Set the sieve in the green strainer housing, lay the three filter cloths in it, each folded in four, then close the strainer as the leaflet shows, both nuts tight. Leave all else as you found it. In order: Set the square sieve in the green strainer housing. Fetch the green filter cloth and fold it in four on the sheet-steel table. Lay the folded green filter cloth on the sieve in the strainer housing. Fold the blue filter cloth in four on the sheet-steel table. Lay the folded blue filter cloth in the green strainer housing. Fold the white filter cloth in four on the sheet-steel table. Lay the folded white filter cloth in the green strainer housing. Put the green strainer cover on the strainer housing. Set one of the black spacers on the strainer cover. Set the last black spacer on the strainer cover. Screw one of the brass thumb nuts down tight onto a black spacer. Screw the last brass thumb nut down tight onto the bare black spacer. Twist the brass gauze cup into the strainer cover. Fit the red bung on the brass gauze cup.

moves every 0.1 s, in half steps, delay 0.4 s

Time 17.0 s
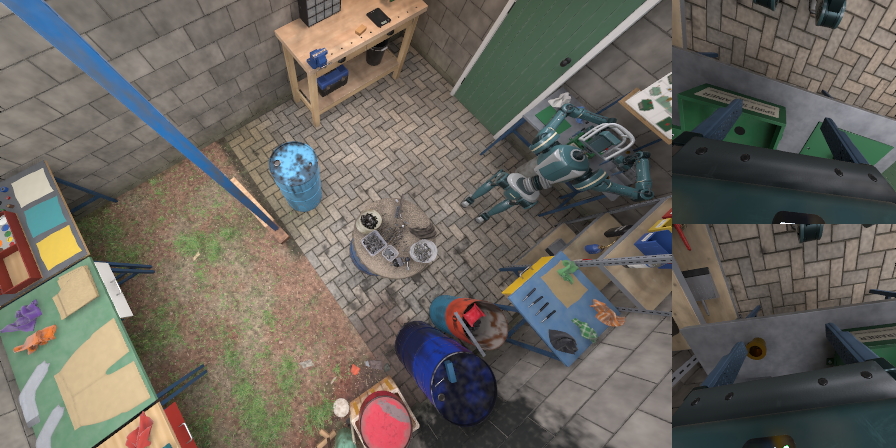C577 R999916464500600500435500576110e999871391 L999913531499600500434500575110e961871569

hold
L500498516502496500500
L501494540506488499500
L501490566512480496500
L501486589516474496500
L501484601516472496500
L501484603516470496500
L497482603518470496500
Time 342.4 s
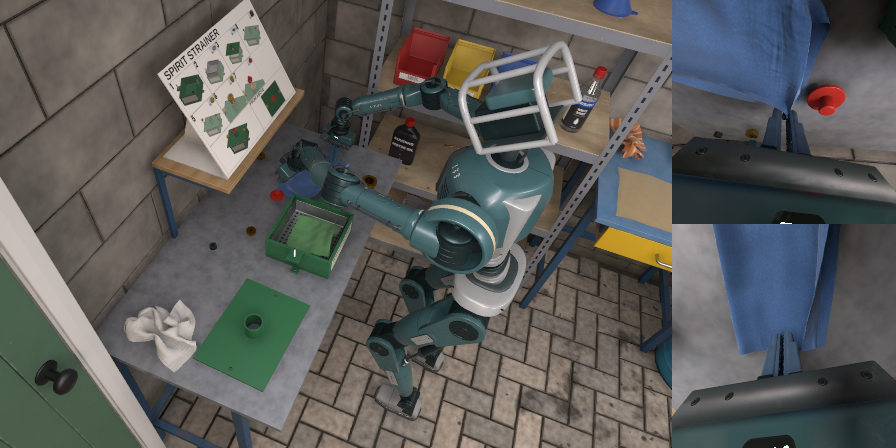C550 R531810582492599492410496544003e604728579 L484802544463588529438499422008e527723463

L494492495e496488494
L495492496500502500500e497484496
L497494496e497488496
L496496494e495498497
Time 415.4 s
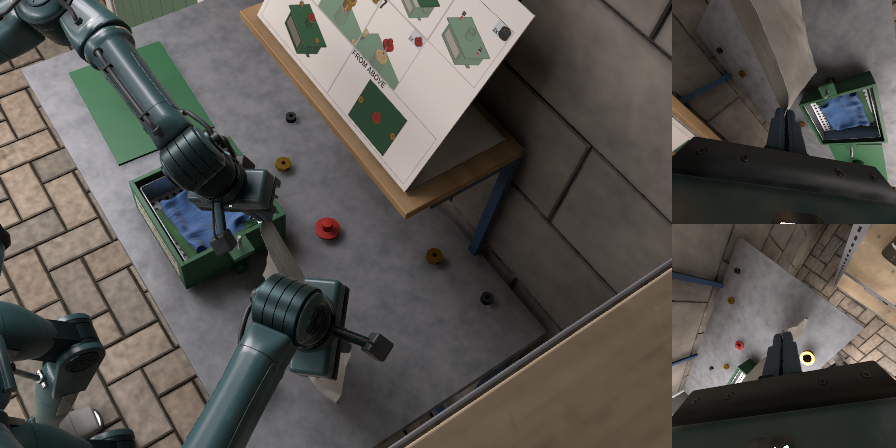C558 R516723343532592522487527405002e462684267 L488724394535590524407531520002e419669438

R485500482498496498500 L476498478496496503500
R488500486 L481498483
R490500491500498500500 L486500488
L491500495
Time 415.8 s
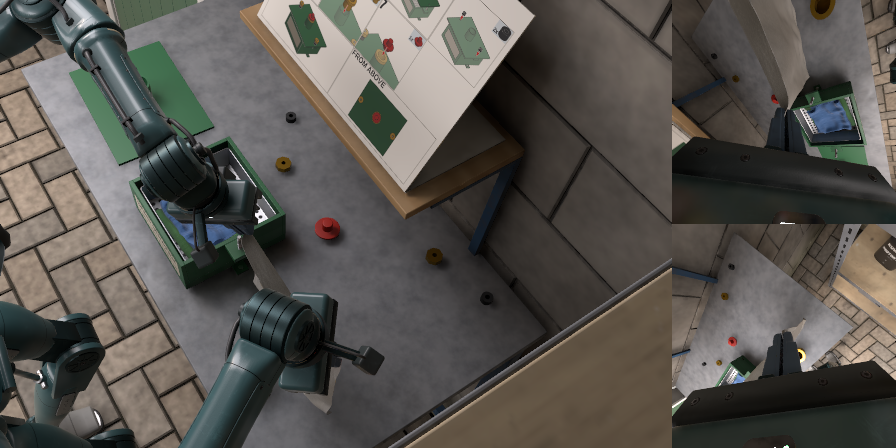C558 R513723338531593521490525404002e459686263 L482723388533592522406530517002e418666436

hold
hold
hold
hold
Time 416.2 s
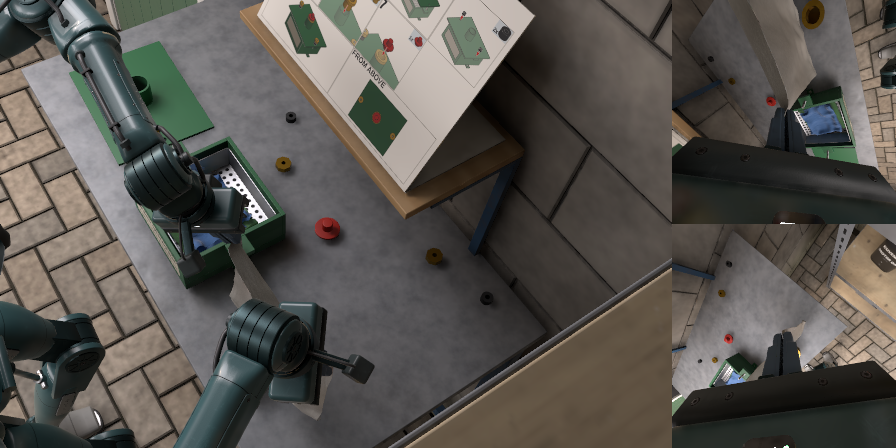C558 R510723335531593521493525403002e457687260 L478723384531593521405529515002e418666435

hold
hold
hold
hold
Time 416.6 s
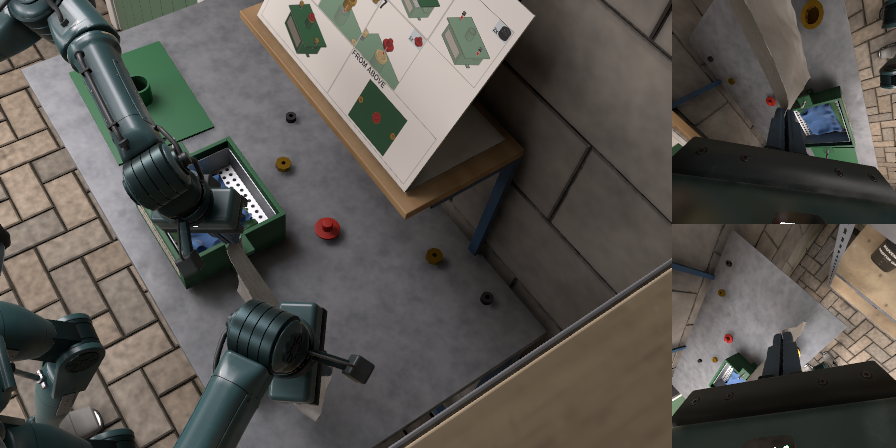C558 R510723335531593521493525403002e457687260 L477723384531593521405529515002e418666435

hold
hold
hold
hold
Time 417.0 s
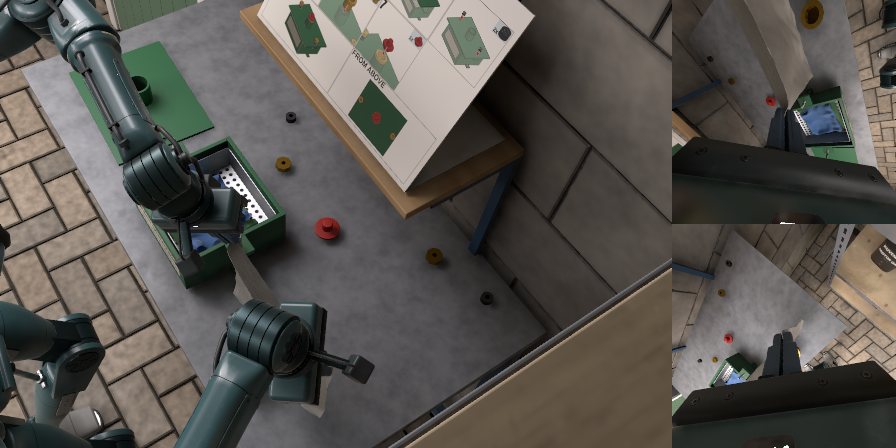C558 R510723335531593521493525403002e457687260 L477723384531593521405529515002e418666435

hold
hold
hold
hold
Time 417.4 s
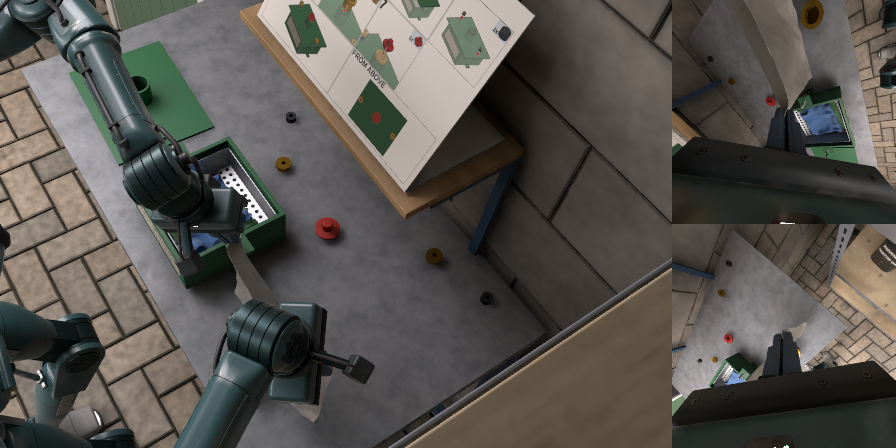C558 R510723335531593521493525403002e457687260 L477723384531593521405529515002e418666435

hold
hold
hold
hold
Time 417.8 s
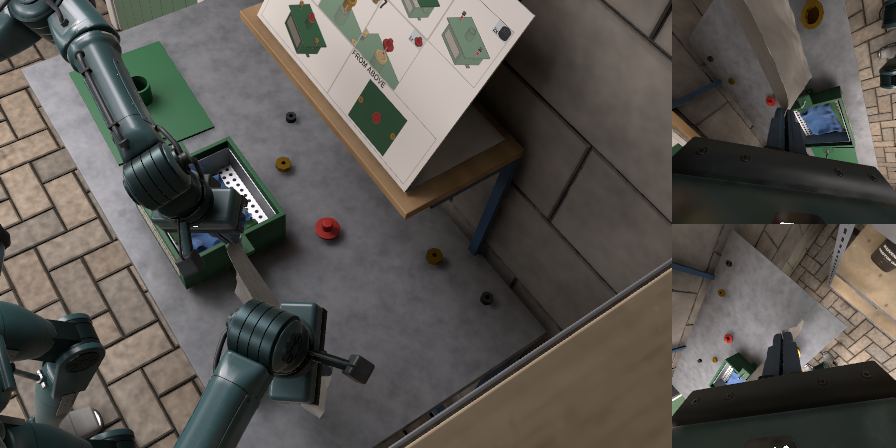C558 R510723335531593521493525403002e457687260 L477723384531593521405529515002e418666435

hold
R513506508 L513506508
R577534550501500496500e543486552 L578536546505500491500e510526500
R645568596505500491500e578488605 L646572589509500482500e524558496
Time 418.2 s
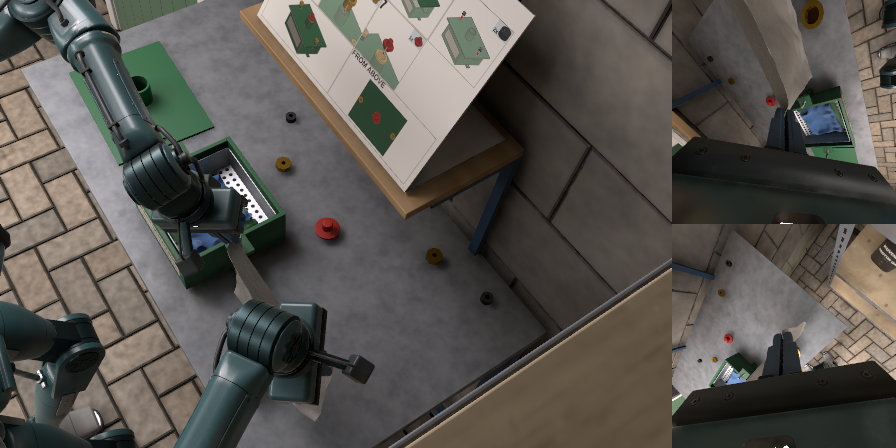C558 R510723335531593521493525403002e457687260 L477723384531593521405529515002e418666435

R659626606506500489500e581520622 L661626603511498480500e536594486
R639678593508500489500e568558620 L641676590511500480500e538624471
R595660561507500491500 L597658559510502484500
R550598530503500493500 L550596530507502491500
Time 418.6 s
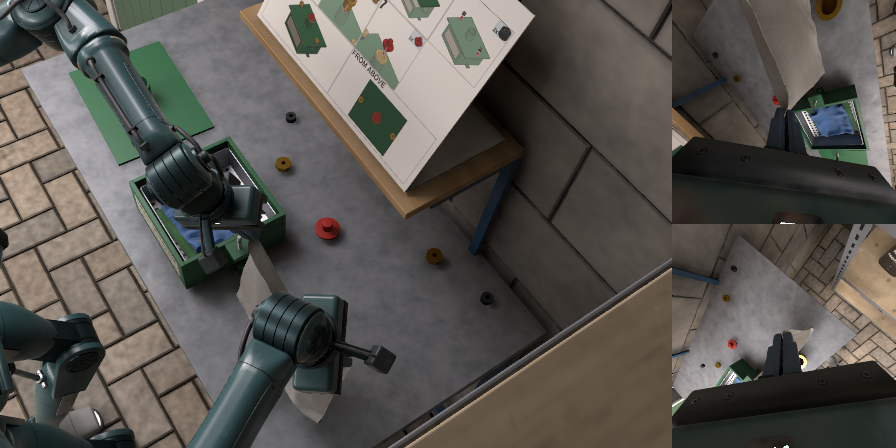C558 R521728342533592522493526404002e461685265 L489728391536590523407533515002e419668435

R518540513 L518540511
L505512503
L502502500500500498500
hold
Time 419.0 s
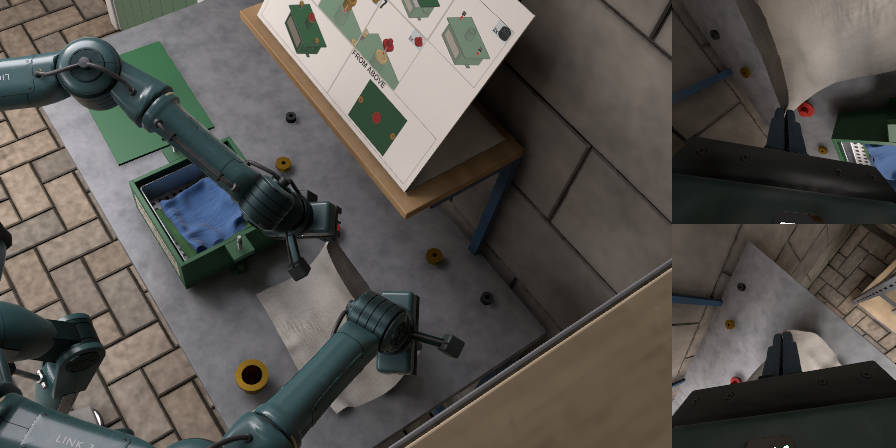C558 R547760360538589525495530405002e476694291 L515760409545584530411541518002e427692429

hold
hold
hold
hold
